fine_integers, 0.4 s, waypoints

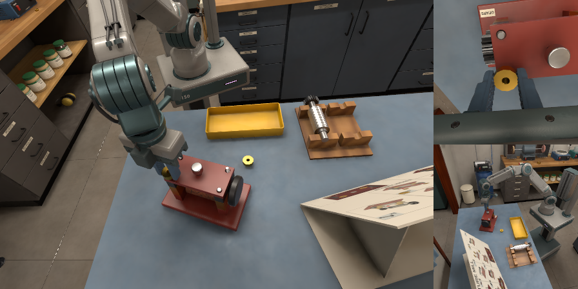R 641 -179 138, 1 -1 -100, 66 75 0, 27. Camera 947 -120 548, -62 11 -77, 32 94 -12
64114,-17937,13760,11126,29275,-123,2730

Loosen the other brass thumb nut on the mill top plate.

64279,-17791,13625,22749,21476,-54,3930
